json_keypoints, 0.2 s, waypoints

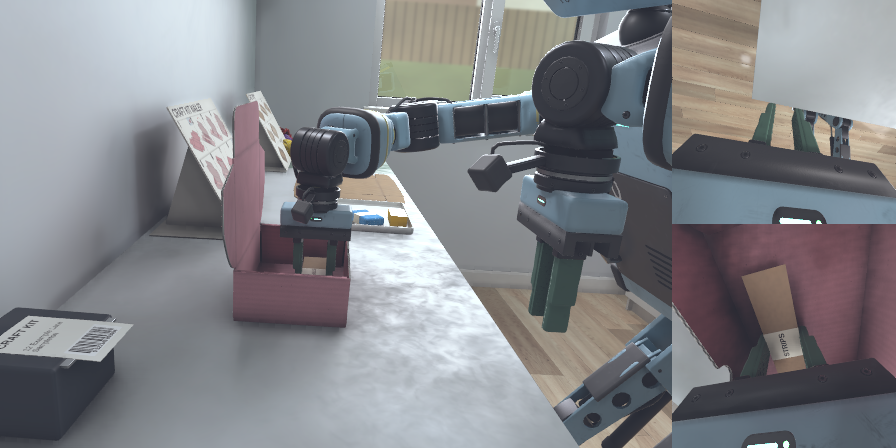R 580 -22 23, 0 0 -100, 100 -1 0, 39. L 351 331 141, 0 0 -100, 0 -100 0, 24. Base. Camera 573 792 343, -3 -96 -27, -100 1 6
{"right": {"points": [580.4, -21.1, 142.9, 550.4, -21.3, 23.1, 609.2, -22.1, 22.8]}, "left": {"points": [352.1, 330.5, 261.4, 351.5, 308.4, 141.4, 351.5, 352.8, 141.4]}, "base": [0.0, 0.0, 0.000]}

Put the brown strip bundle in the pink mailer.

{"right": {"points": [580.3, -21.2, 137.8, 544.4, -21.3, 17.9, 615.2, -22.3, 17.6]}, "left": {"points": [352.1, 330.5, 261.5, 351.6, 308.5, 141.5, 351.5, 352.8, 141.5]}}
